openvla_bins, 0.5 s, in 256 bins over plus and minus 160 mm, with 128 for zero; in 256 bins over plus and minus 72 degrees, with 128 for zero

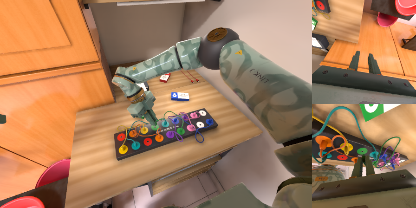R -10 73 506, 46 76 45, 50 -64 58, 11. L -376 38 265, -17 25 95, -94 25 -24, 26. Base. Head -20 47. Camera 485, 0 -68 -73

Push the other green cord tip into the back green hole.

126 131 131 125 128 128 0 128 128 128 128 128 128 60 128 128 128 128 128
